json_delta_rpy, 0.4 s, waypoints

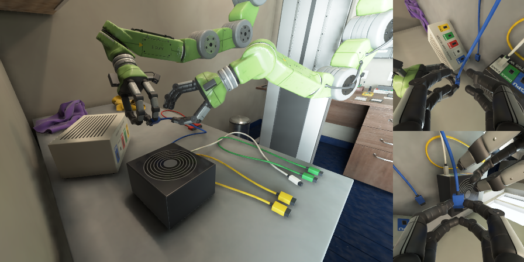R 645 -158 165, 14 64 -76, 0 76 65, 15, tips 19 -15 146, 18 16 145, -18 6 142, -18 -5 142. L 571 -130 171, 60 -61 -52, 0 64 -77, 27, tips 19 22 146, 18 -22 146, -18 -22 146, -18 22 146. Base. Camera 872 231 325, -67 -62 -41, -68 74 -2

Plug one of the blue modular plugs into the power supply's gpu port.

{"right": {"grip": 0.00, "thumb": {"thumb_x": 0.0, "thumb_y": 14.8, "thumb_z": -6.4}, "index": {"index_x": 0.0, "index_y": -21.2, "index_z": -9.3}, "middle": {"middle_x": 0.0, "middle_y": -9.7, "middle_z": -4.7}, "ring": {"ring_x": 0.0, "ring_y": 9.6, "ring_z": -4.8}}, "left": {"position": {"x": 24.9, "y": -25.1, "z": -19.4}, "rotation": {"roll": 0.9, "pitch": -1.8, "yaw": -1.1}, "index": {"index_x": 0.0, "index_y": 0.1, "index_z": 0.0}, "middle": {"middle_x": 0.0, "middle_y": 0.1, "middle_z": -0.3}, "ring": {"ring_x": 0.0, "ring_y": 0.1, "ring_z": -0.2}}}
